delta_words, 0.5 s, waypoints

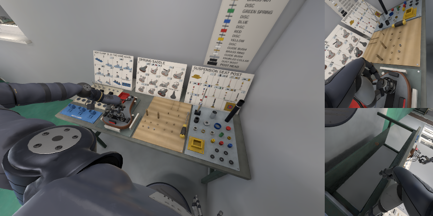R 233 747 -11, 52 30 80, -86 22 47, 96, tips 15 -12 123, 21 106 124, 4 106 125, -13 107 122, -28 104 102. L -275 527 434, 0 100 0, -91 0 -41, 0, tips 17 -37 107, 19 -57 109, 7 -44 63, -10 -41 57, -21 -40 52. Head 32 49. Camera 1449, 0 75 66, 100 0 0

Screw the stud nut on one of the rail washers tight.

R right 0 tipaway 0t500500500r500500500 L right 0 cw 13 open 1t504477483i505524481m500499499r499498498l500499499 E501501
